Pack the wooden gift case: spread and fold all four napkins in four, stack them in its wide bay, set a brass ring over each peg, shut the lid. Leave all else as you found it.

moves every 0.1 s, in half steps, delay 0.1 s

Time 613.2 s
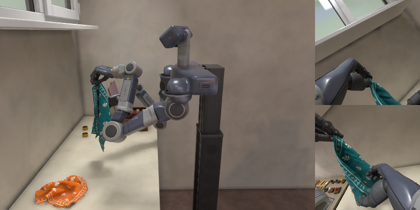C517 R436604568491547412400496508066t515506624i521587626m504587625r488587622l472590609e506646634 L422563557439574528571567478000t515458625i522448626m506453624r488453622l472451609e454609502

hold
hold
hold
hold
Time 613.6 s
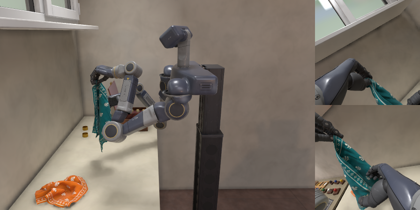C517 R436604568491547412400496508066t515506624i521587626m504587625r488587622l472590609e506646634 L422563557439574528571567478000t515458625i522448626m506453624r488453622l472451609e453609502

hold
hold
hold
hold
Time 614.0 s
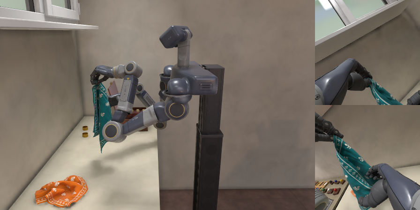C517 R436604568491547412400496508066t515506624i521587626m504587625r488587622l472590609e506646634 L422563557439574528571567478000t515458625i522448626m506453624r488453622l472451609e453609502

hold
hold
hold
hold
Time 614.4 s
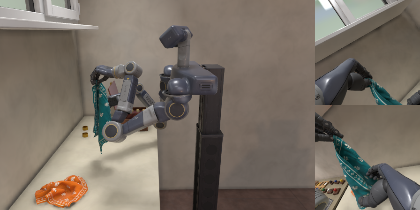C517 R436604568491547412400496508066t515506624i521587626m504587625r488587622l472590609e506646634 L422563557439574528571567478000t515458625i522448626m506453624r488453622l472451609e453609502

hold
hold
hold
hold
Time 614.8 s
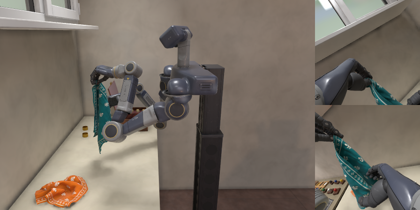C517 R436604568491547412400496508066t515506624i521587626m504587625r488587622l472590609e506646634 L422563557439574528571567478000t515458625i522448626m506453624r488453622l472451609e453609502

hold
hold
hold
hold
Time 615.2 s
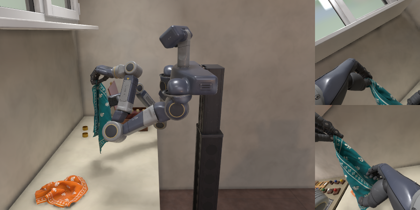C517 R436604568491547412400496508066t515506624i521587626m504587625r488587622l472590609e506646634 L422563557439574528571567478000t515458625i522448626m506453624r488453622l472451609e453609502

hold
hold
hold
R503500494
R503500489497500499500
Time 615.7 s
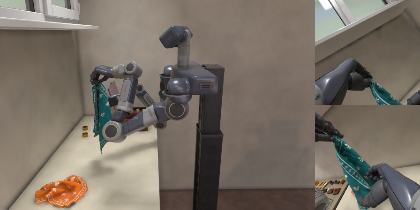C517 R436604568491547412400496508066t515506624i521587626m504587625r488587622l472590609e506646634 L422563557439574528571567478000t515458625i522448626m506453624r488453622l472451609e453609502

R503500480496500500500
R503500476496500500500
R503500471494500501500
R501502468492500502500
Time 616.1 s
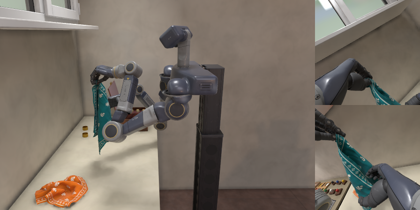C517 R436604563491543410400496508066t515506624i521587626m504587625r488587622l472590609e507647631 L422563557439574528571567478000t515458625i522448626m506453624r488453622l472451609e453609502

R501506468494496501500
R499508473494494501500
R500508482496492500500
R500508487496488500500
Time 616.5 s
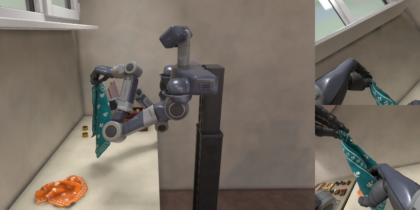C517 R435605557495539408400496504066t515506624i521587626m504587625r488587622l472590609e508648628 L422563557439574528571567478000t515458625i522448626m506453624r488453622l472451609e453609502

R500508491497488499500
R500508496497488499500
R502508499498488501500
R500508500498488501500
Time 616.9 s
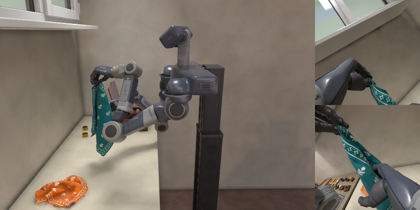C517 R435608556505537407400496494066t515506624i521587626m504587625r488587622l472590609e508648628 L422563557439574528571567478000t515458625i522448626m506453624r488453622l472451609e453609502

R500508500497488499500
R500508500497488499500
R501508502498488501500
R503506501498488501500
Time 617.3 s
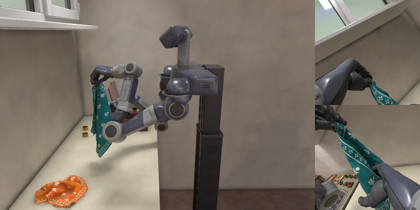C517 R435609556512535407401496486066t515506624i521587626m504587625r488587622l472590609e507648629 L422563557439574528571567478000t515458625i522448626m506453624r488453622l472451609e453609502

R501506502497490499500e494492514
R501506502499490498500
R502506504500490500500
R502504504498490501500
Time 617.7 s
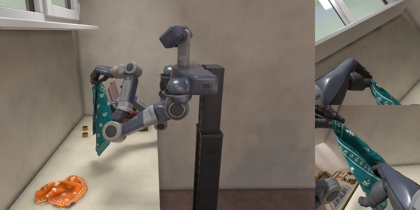C517 R435611557520534408403497478066t515506624i521587626m504587625r488587622l472590609e506646632 L422563557439574528571567478000t515458625i522448626m506453624r488453622l472451609e454609502

R501502502500492500500
R503502501500494500500
hold
hold
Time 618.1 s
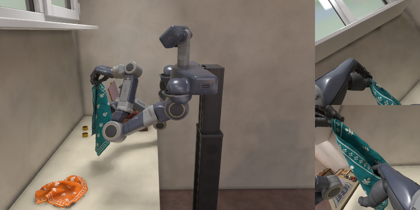C517 R435611558524534409404496473066t515506624i521587626m504587625r488587622l472590609e505646633 L422563557439574528571567478000t515458625i522448626m506453624r488453622l472451609e454609502

hold
hold
hold
hold
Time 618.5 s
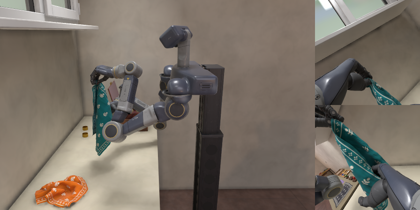C517 R435611558524534409404496473066t515506624i521587626m504587625r488587622l472590609e505646633 L422563557439574528571567478000t515458625i522448626m506453624r488453622l472451609e454609502

hold
hold
hold
hold
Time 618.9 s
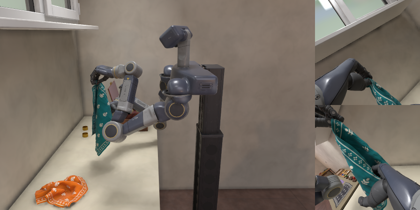C517 R435611558524534409404496474066t515506624i521587626m504587625r488587622l472590609e505646633 L422563557439574528571567478000t515458625i522448626m506453624r488453622l472451609e454609502

hold
hold
hold
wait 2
R502502499t500509500i500493500m500492500r500492500l500493500
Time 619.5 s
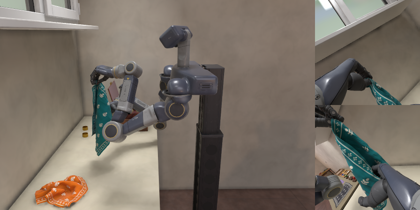C517 R435611558524534409404496474066t515506624i521587626m504587625r488587622l472590609e505646633 L422563557439574528571567478000t515458625i522448626m506453624r488453622l472451609e454609502

R502504499500498500500t500513500i500489500m500488500r500488500l500488500
R503506501500494500500t500513500i500489500m500488500r500488500l500489500
R503508501501492502500t500511500i500489500r500490500l500490500
R501512502500492500500t500502500i500494500m500494500r500495500l500495500
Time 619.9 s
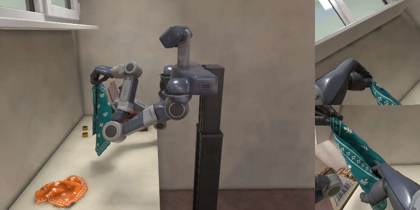C517 R436613558527534410405496470040t515519624i521575626m504574626r488575622l472577609e505646633 L422563557439574528571567478000t515458625i522448626m506453624r488453622l472451609e454609502

R501514502500492500500t500502500i500495500r500496500l500496500
R502514504500492500500t500499500m500499500r500496500l500496500
R502514504500492500500t501514497i500491498m500497498r500494500l500494500
R502514504501490502500t503527493i500485496m500493498r500495500
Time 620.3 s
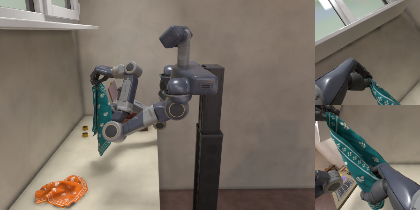C517 R436616559533534412407496464026t515527623i521566625m504570625r488568622l472569609e505646633 L422563557439574528571567478000t515458625i522448626m506453624r488453622l472451609e454609502

R502514504503490501500t500502500i500498500m500498500r500499500l500499500
R502514504503492501500t500503500i500497500m500497500r500496500l500496500
R502512504503492501500t500502500i500497500m500496500r500494500l500495500
R502512504503492501500t499491502i500507501m500503501r500505500l500505500
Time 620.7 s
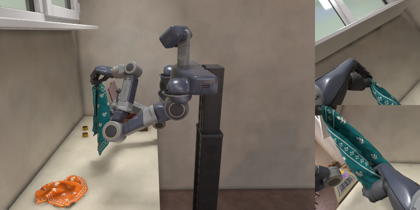C517 R436619560538535415409496458014t516534622i521561624m504566624r488564622l472565609e503645634 L422563557439574528571567478000t515458625i522448626m506453624r488453622l472451609e454609502

R502510504504494503500t499489502
R502508504503496501500
R503504501503496501500m500502500
R503502501
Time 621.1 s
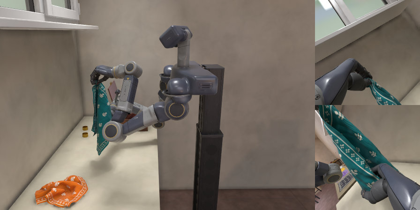C517 R436621561541537417411497454031t515524624i521570625m504570625r488571622l472573609e502644635 L422563557439574528571567478000t515458625i522448626m506453624r488453622l472451609e453609502

hold
hold
hold
hold
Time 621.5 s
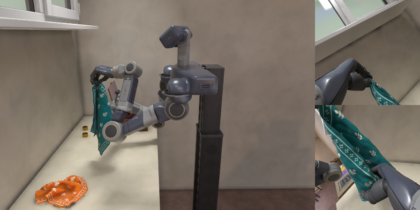C517 R436621561541538417411496454032t515523624i521570625m504570625r488571622l472573609e502644635 L422563557439574528571567478000t515458625i522448626m506453624r488453622l472451609e453609502

hold
hold
hold
hold
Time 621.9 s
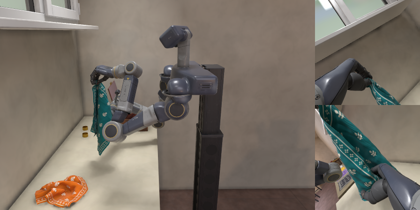C517 R436622561541538417411496454032t515523624i521570625m504570625r488571622l472573609e502644635 L422563557439574528571567478000t515458625i522448626m506453624r488453622l472451609e453609502

hold
hold
hold
hold
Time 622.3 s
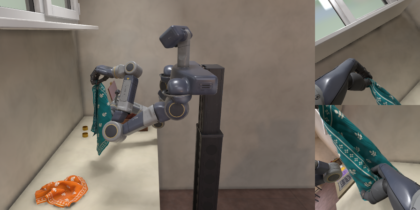C517 R436621561541538417411496454032t515523624i521570625m504570625r488571622l472573609e502644635 L422563557439574528571567478000t515458625i522448626m506453624r488453622l472451609e453609502

hold
hold
hold
hold
hold
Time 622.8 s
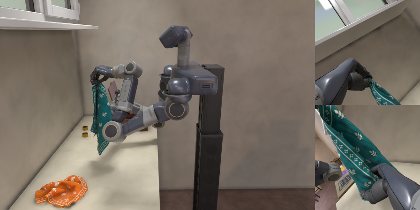C517 R436621561541538417411496454032t515523624i521570625m504570625r488571622l472573609e502644635 L422563557439574528571567478000t515458625i522448626m506453624r488453622l472451609e453609502

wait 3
R502496499t501502500i500499500r500493500l500494500
R499494503t502516497i500492499m500496499
R498494505t503530491i500485496m500492498
R497492511t504536484i499480493m500489496l500497500
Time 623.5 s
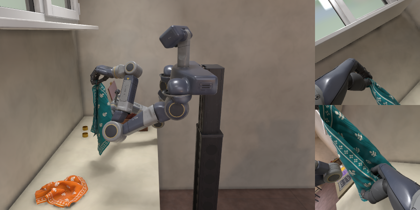C517 R435621562541538417411496454021t516531623i521566625m504568625r488565622l472568609e501644636 L422563557439574528571567478000t515458625i522448626m506453624r488453622l472451609e453609502

R496492514t502522490i499487495m500491497r500497500l500496500
R492494515t501505499i500494499m500496500r500496500l500495500
R492498515t500495503i500497500m500501502
R494502514t500492504i500497500r500496500l501497500
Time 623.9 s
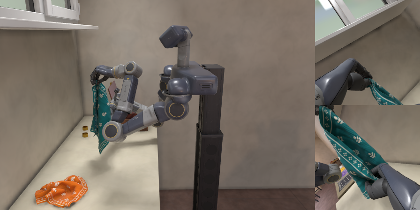C517 R433620565541538417411496454000t516550617i521560624m504559623r488562622l472563609e500642637 L422563557439574528571567478000t515458625i522448626m506453624r488453622l472451609e453609502

R493506513t500491505i500498500r500496500l500497500
R494508510t500492504i500500501m500501501
R498506508t500494503
R500504504m500500501r500498500l500498500
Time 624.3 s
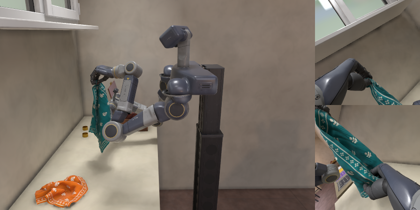C517 R432621568541538417411496454005t516540622i521559624m504561624r488557622l472560609e500642638 L422563557439574528571567478000t515458625i522448626m506453624r488453622l472451609e453609502

Rt500497501
hold
hold
Rt499498500l500499500
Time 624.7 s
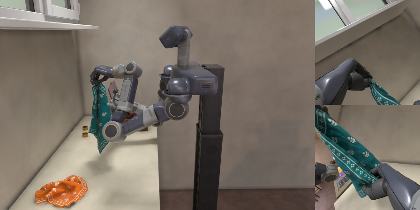C517 R432622568541538417411496454008t516536623i521559625m504561625r488556622l472558609e500642638 L422563557439574528571567478000t515458625i522448626m506453624r488453622l472451609e453609502

hold
Ri500501500
hold
hold
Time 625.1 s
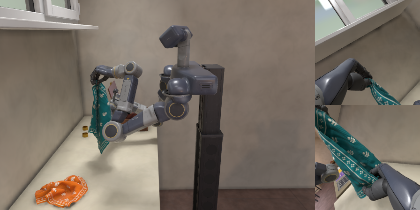C517 R432622568541538417411496454010t515535623i521559625m504561625r488556622l472557609e500642638 L422563557439574528571567478000t515458625i522448626m506453624r488453622l472451609e453609502

hold
hold
hold
hold
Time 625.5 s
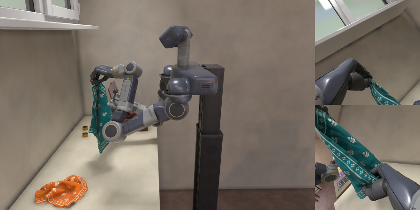C517 R432622568541538417411496454011t515535623i521560625m504561625r488556622l472557609e500642638 L422563557439574528571567478000t515458625i522448626m506453624r488453622l472451609e453609502

hold
hold
hold
hold
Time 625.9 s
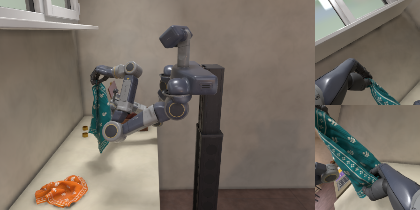C517 R432622568541538417411496454011t515535623i521560625m504561625r488556622l472557609e500642638 L422563557439574528571567478000t515458625i522448626m506453624r488453622l472451609e453609502

hold
R501500502t500499500l500501500
R498500505500502500500t500497501i500502501m500502501r500504500l500504500
R497500511500504500500t500495501i500504501m500503501r500508500l500507500
R496500514500504500500m500503500r500508500l500507500
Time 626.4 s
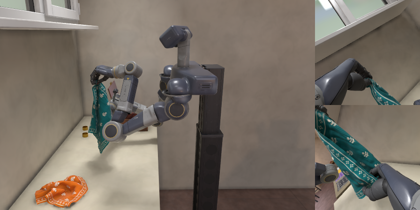C517 R431622570540537416411497455015t515532624i521562626m504562626r488559622l472561609e501642638 L422563557439574528571567478000t515458625i522448626m506453624r488453622l472451609e453609502

R495498516500504500500l501506500e503496510
R494496519500506500500e503494510
R493494517500506500500e500496509
R495490512500504500500l500501500
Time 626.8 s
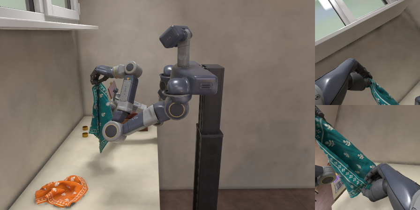C517 R429621574537537415409497459019t515530624i521564626m504564625r488564622l473566609e501642639 L422563557439574528571567478000t515458625i522448626m506453624r488453622l472451609e454609502

R498490508
R500492504500502500500
R501496502
hold
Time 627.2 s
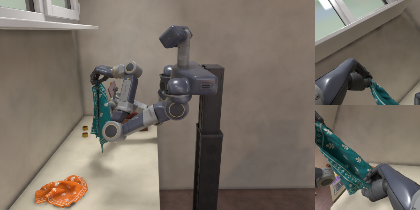C517 R428620575536537414408497460019t515530624i521564626m504564625r488564622l473567609e501641640 L422563557439574528571567478000t515458625i522448626m506453624r488453622l472451609e453609502

hold
hold
hold
hold
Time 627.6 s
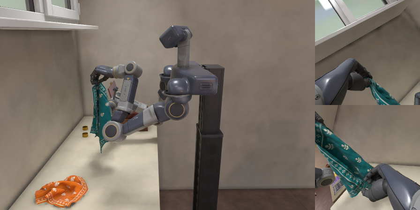C517 R428620575536537414408497460019t515530624i521564626m504564625r488564622l473567609e501641640 L422563557439574528571567478000t515458625i522448626m506453624r488453622l472451609e453609502

hold
R504498498501502502500t500498500i500502499m500502500r500502500l500502500
R506496499501504502500t500490500i500510499m500510500r500511500l500510500
R506496499500506500500t500481500i500519500m500518500r500517500l500517500
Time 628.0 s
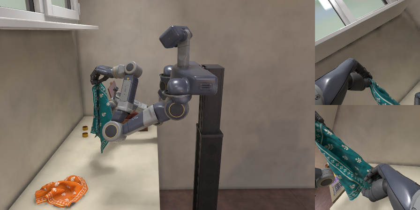C517 R428620575534538414408496462024t515527625i521566625m504567625r488567622l473570610e502642640 L422563557439574528571567478000t515458625i522448626m506453624r488453622l472451609e453609502

R506494499500508500500t500482500i500518500m500517500l500517500
R508494498500512500500m500511500r500511500
R510494497500514500500m500505500
R509494495500512500500
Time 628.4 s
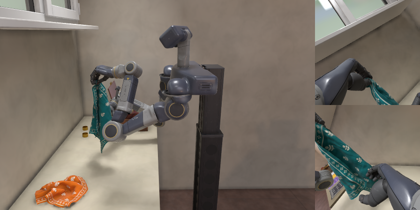C517 R429619575527537411405496470059t515510625i521584625m504584625r488584622l473587610e506644637 L422563557439574528571567478000t515458625i522448626m506453624r488453622l472451609e453609502

R509492495500512500500
R507492496500512500500
R509492495500512500500
R509494495500512500500
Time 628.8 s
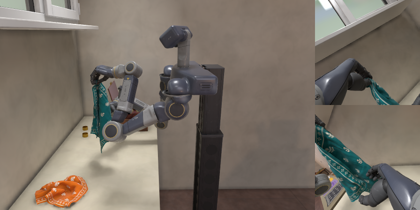C517 R430617574519537409402497478060t515509624i521584625m504584625r488584622l473587610e509646634 L422563557439574528571567478000t515458625i522448626m506453624r488453622l472451609e453609502

R509494495500514500500
R508492494500514500500
R508492494500512500500
R508492494500512500500
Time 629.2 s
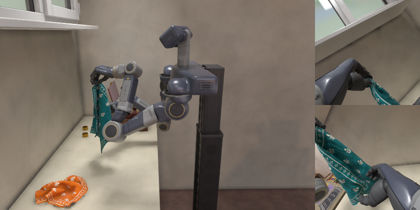C517 R431616573510537408401497488060t515509624i521584625m504584625r488584622l473587610e513648629 L422563557439574528571567478000t515458625i522448626m506453624r488453622l472451609e453609502

R508492494500512500500
R508492489501512502500
R509492486501512502500
R508490485500514500500
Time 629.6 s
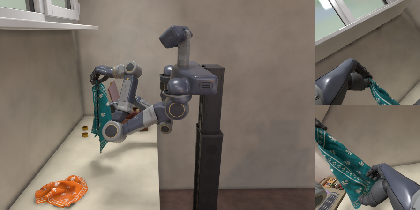C517 R432615571501537407400496498060t515509624i521584625m504584625r488584622l473587610e516650624 L422563557439574528571567478000t515458625i522448626m506453624r488453622l472451609e453609502

R507490483500514500500
R508492477500512500500
R508492473500510500500
R507496467500504500500
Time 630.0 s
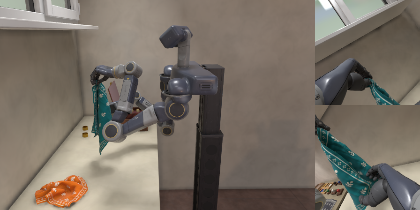C517 R433613567492537408400496507060t515509624i521584625m504584625r488584622l473587610e518652619 L422563557439574528571567478000t515458625i522448626m506453624r488453622l472451609e453609502

R504502466500498500500
R504506469500494500500
R502506474500492500500
R501506481500492500500
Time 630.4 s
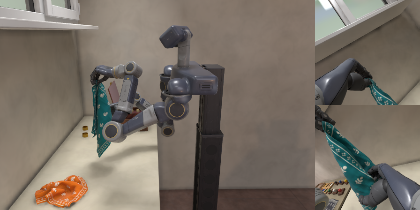C517 R433614560495537407400497504060t515509624i521584625m504584625r488584622l473587610e517652619 L422563557439574528571567478000t515458625i522448626m506453624r488453622l472451609e454609502

R502504487500494500500
R502500492
R503498496
hold
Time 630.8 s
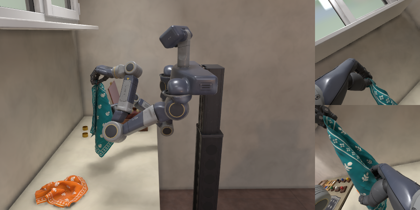C517 R433614558498537407400497501060t515509624i521584625m504584625r488584622l473587610e516651620 L422563557439574528571567478000t515458625i522448626m506453624r488453622l472451609e453609502

hold
hold
hold
hold
